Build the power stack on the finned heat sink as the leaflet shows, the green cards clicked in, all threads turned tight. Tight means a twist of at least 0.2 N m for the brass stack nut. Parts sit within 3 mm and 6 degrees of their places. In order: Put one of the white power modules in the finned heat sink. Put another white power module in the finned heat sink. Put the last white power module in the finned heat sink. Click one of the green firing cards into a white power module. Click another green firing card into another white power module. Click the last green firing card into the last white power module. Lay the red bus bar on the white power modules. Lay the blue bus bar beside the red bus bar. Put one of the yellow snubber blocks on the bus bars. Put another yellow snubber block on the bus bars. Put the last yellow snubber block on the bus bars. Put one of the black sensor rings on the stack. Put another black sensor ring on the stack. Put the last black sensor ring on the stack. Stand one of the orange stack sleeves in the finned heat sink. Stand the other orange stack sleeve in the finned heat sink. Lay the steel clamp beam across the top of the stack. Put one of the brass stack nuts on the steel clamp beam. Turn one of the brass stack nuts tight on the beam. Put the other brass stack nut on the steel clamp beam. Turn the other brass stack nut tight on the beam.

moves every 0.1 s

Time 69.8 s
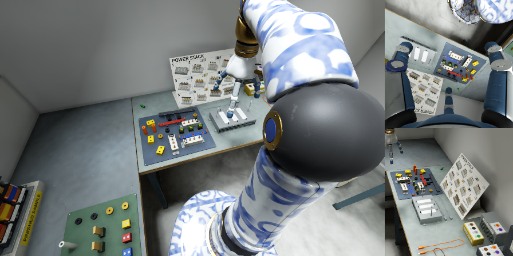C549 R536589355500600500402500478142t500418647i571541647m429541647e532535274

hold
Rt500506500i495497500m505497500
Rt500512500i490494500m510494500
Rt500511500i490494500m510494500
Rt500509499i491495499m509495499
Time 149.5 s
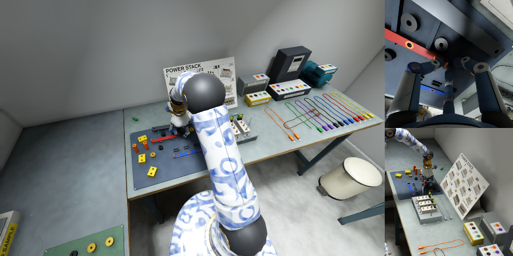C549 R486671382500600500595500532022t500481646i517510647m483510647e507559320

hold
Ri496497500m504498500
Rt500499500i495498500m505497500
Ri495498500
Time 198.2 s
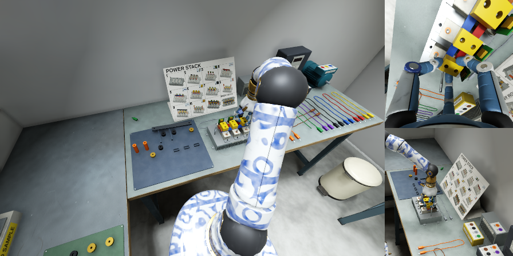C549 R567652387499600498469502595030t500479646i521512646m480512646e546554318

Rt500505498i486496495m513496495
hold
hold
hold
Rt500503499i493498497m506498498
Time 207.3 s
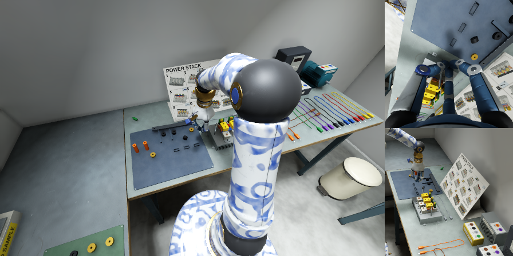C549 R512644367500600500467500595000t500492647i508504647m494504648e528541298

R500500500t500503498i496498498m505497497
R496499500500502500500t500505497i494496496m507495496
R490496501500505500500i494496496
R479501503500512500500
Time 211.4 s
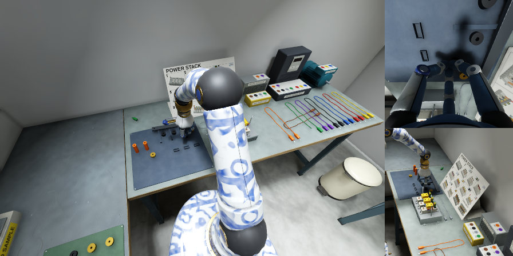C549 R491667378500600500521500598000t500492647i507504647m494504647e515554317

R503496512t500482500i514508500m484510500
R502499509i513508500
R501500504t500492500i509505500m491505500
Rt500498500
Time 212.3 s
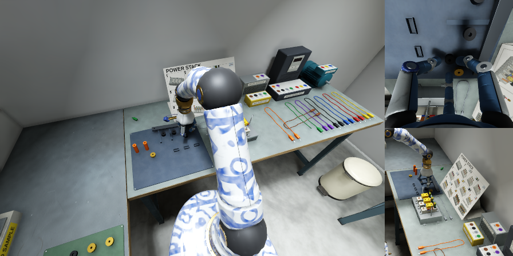C549 R492666382500600500520500598034t500475647i521512647m478513647e515556319

R501514502
R501515501
R500513500
R500509499
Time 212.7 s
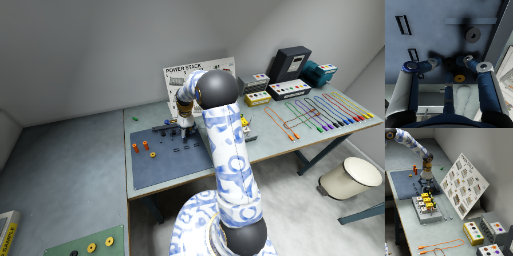C549 R492672382500600500520500598033t500475647i521512647m478513647e514559322

R500504500
hold
R500500500
hold
hold
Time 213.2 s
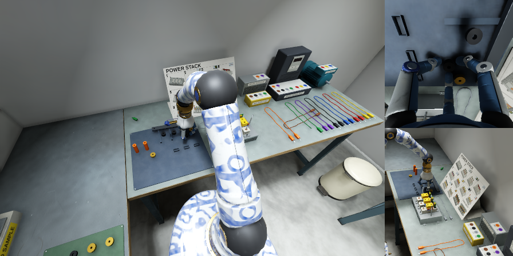C549 R492673382500600500520500598033t500475647i521512647m478513647e514559322

hold
Rt500505500i495497500m505497500
hold
Rt500505500i495497500
Rt500505500i495497500m505497500
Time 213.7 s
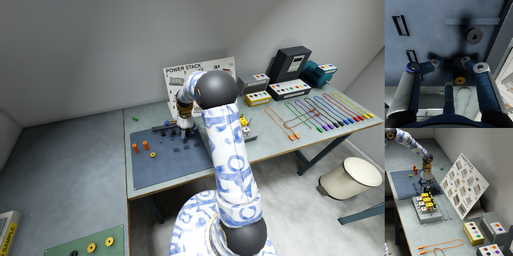C549 R492673382500600500520500598023t500481647i517510647m483510647e514559322

Rt500505500i495497500m505497500
Rt500505500i497498500m502499500
Rt500503498i495497497m504498497
Rt500506497i491495495m509495495
Rt500508495i487493492m512492493
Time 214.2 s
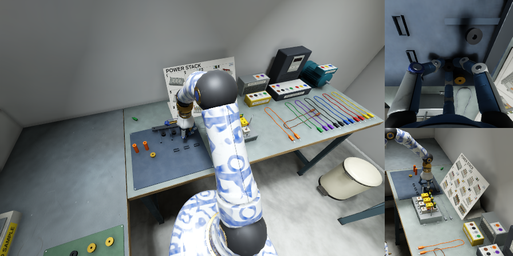C549 R492673382500600500520500598019t500483647i515509647m485509647e514559322

Ri488493493m511493494
R500495500i489493494
R500487500500499500500i490493495
R500475500500498500500
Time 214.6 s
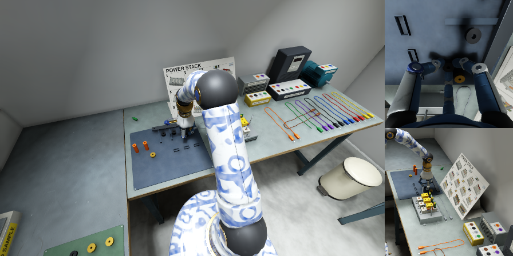C549 R492671382500600500520500598018t500483646i514508646m485508646e514558321

R500464500500497500500
R505456500500496500500
R513452499500495500500
R525456499500494500500
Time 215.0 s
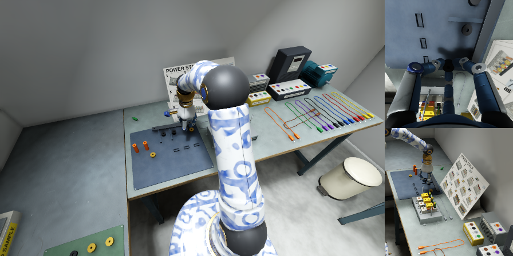C549 R495654382500600500514500599018t500483646i514508647m485508646e518551314

R539466498500493500500
R549475498499492500500
R553480498499491500500
R554483498500491500500
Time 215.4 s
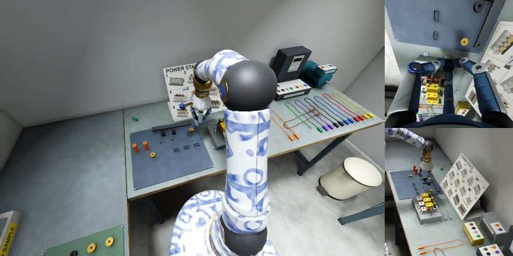C549 R513642381499600500503500600018t500483646i514508647m485508646e526546308

R554484498500491499500
R554484498500491499500
R554484498499491499500
R554484498499491500500
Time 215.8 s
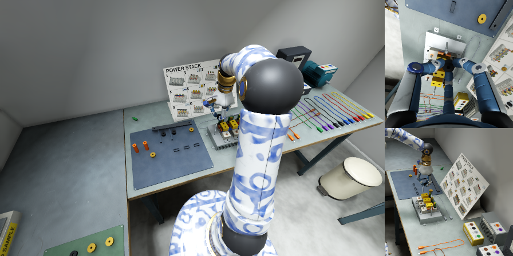C549 R535635380499600500490500599018t500483646i514508647m485508646e534544304

R554484498500491500500
R554485498500492499500
R555487498500492499500
R550499499500492499500
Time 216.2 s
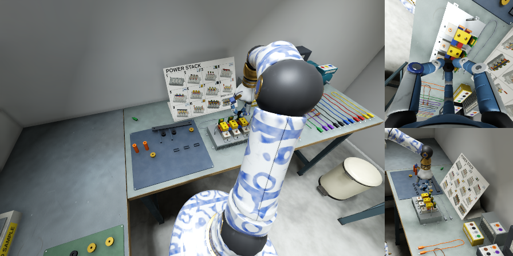C549 R558629380499600499478500597018t500483646i514508647m485508646e541544304

R540518499500493500500
R525533499500495499500t500509496i490492494m510494495
R511541500500496499500
R502538500500497499500
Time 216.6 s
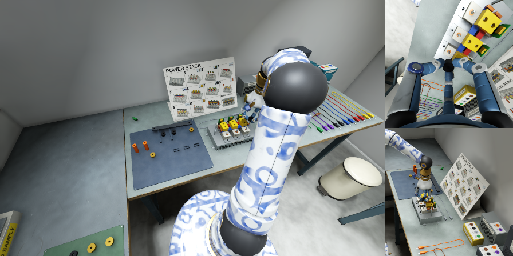C549 R570641379499600499470501595018t500483646i514508647m485508646e546547308

R499529500500498500500
R499517500
hold
R500501500
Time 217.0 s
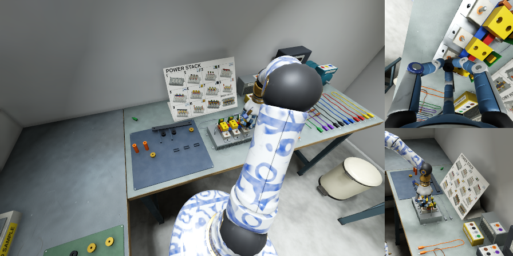C549 R570649379499600499468501595018t500483646i514508647m485508646e547549311

hold
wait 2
R500502499
R499504499
R499506500
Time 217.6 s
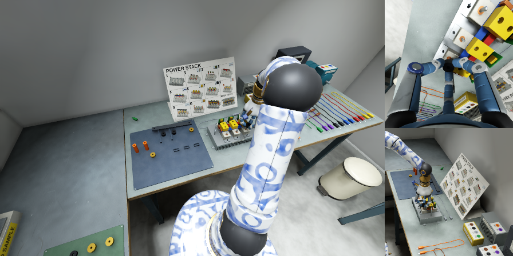C549 R570650379499600499468501595018t500483646i514508647m485508646e547549311

R499506500
R500506500
R500506500
R500507500
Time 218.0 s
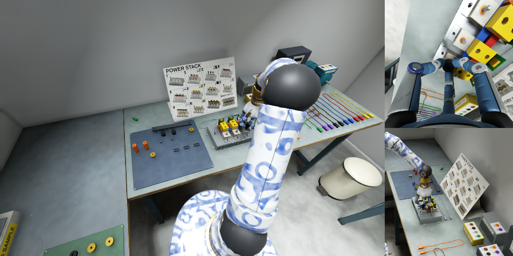C549 R569653379499600499468501595018t500483646i514508647m485508646e547550312

R500507500
R500504500
hold
R500500500
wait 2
Rt500504498i495496497m505497498
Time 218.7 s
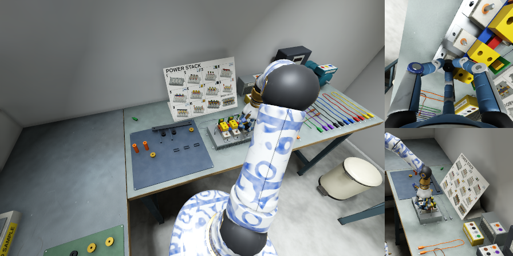C549 R569655379500600499468501595018t500483646i514508647m485508646e547551313

Rt500499500i499500500m501500500
R500500499i501500500m499500500
Rt500499500i501501500m498501500
Rt500499500
hold
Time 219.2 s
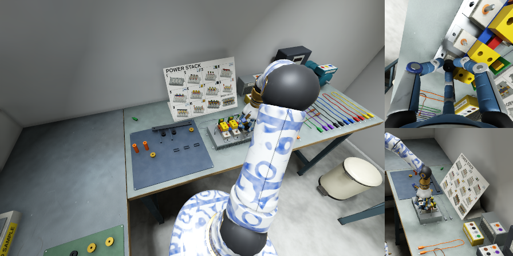C549 R569655379500600499468501595022t500480646i516509647m483509646e547550313

hold
R501499499t500501500
R501495499
R501488498i500499499
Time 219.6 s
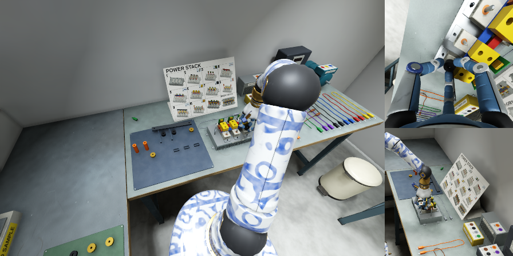C549 R569653379499600499468501595022t500481646i516509647m482510647e547550312

R500476499i500499499m501500499
R500462499500501500500
R495454501500503500500t500499500i502501500m501500500
R485454502500504500500m499500501
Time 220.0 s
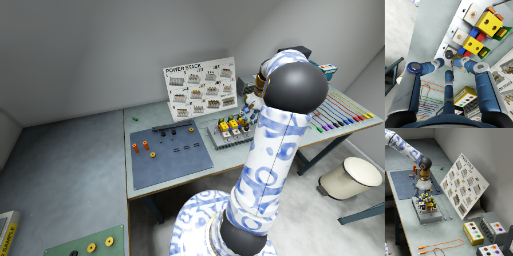C549 R568638379500600500471500596022t500481646i517509646m483510646e545547307

R469467504500505500500
R453487505499505500500
R444504506499506500500
R443511506500507500500
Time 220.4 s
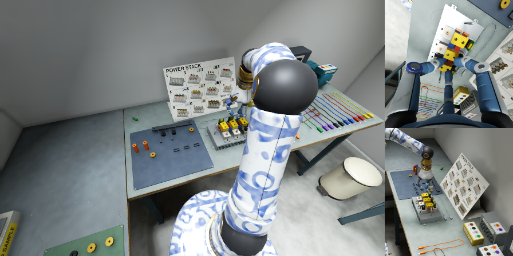C549 R549633381500600499478501598024t500480646i518510646m482510647e539544304

R443513505500507501500
R443514505500508501500
R443515505500508501500
R443514505500508500500
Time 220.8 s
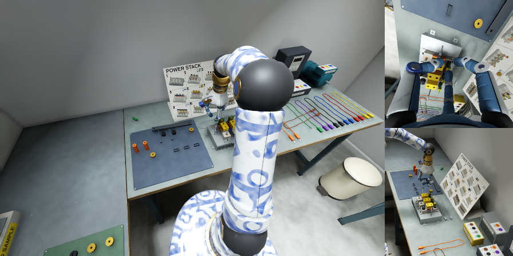C549 R525639383500600499490501599024t500480646i518510646m482510647e531545307

R443514505500507500500
R443514505500507501500
R444514505501508501500
R444513504501507501500
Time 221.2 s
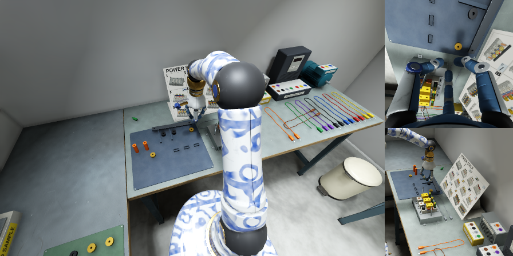C549 R502645385500600500501500600024t500480646i518510646m482510647e522549312

R444515504500507501500
R444517505500506501500
R450524505500506500500
R461532503500505500500
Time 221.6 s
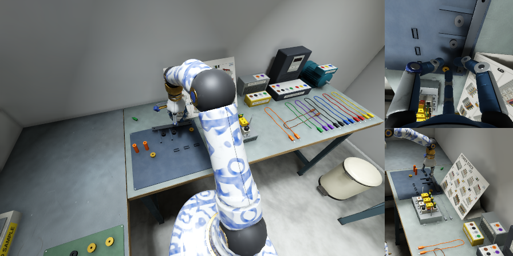C549 R480654386500600499509501600024t500480646i518510646m482510647e512556318

R475535502501504501500
R489530501501502501500
R498520500
R501509500
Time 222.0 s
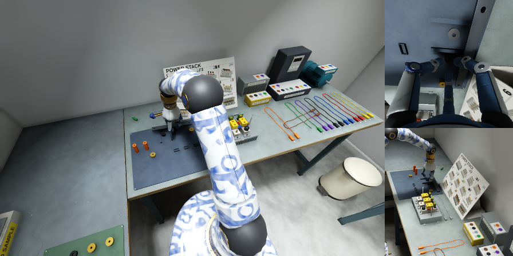C549 R475665387500600499512501599024t500480646i518510646m482510647e506562322

hold
hold
hold
hold
R501505501t500498500i501501500m499501500
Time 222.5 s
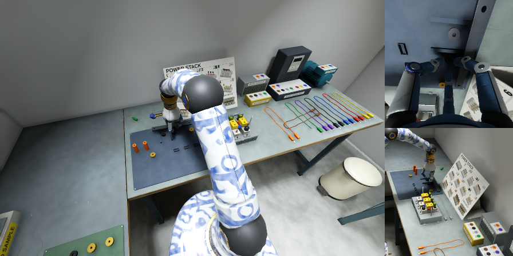C549 R475665387500600500512500599024t500480646i518510646m482510647e507562323

R501510501500501500500
R501513501
R500513500
R500512500
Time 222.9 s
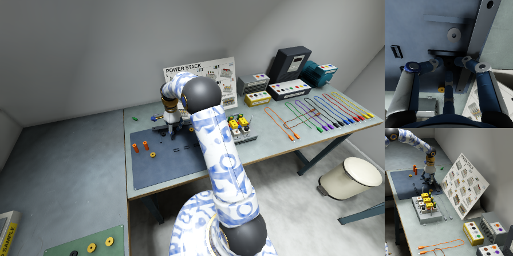C549 R476670387500600500513500599027t500478646i519510646m481510647e506564324

R500509500
R500505500
hold
R500500500
Ri500500501
hold
Ri501500501
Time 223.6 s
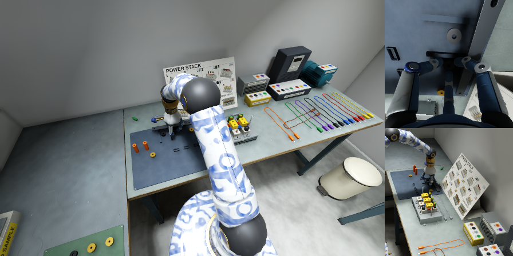C549 R476672387500600500513500599026t500478646i518511647m481510647e505565325

Rt500503500i498499500m503499500
Rt500505500i496497500m505497500
hold
Rt500505500i496497500m505497500
Rt500502499i497499498m503498498
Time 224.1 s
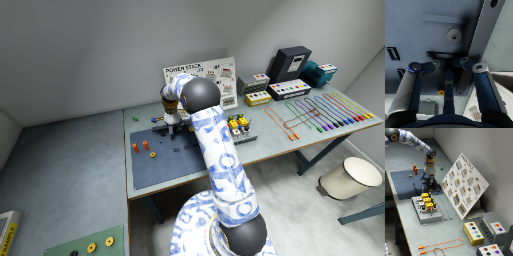C549 R476672387500600500513500599020t500482647i515509647m485509648e505565325

Rt500505497i493496496m507496496
R501500500t500505497m508495495
R503499499
R505498498m506496497
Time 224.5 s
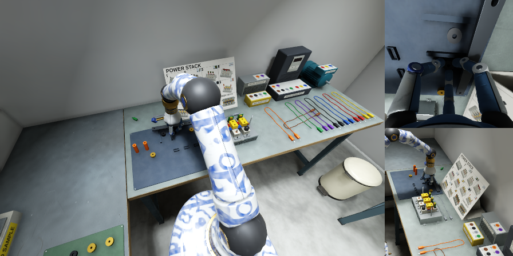C549 R476672387500600500513500599018t500482646i515508646m486508646e506565325

R507499498
R507501498
hold
hold
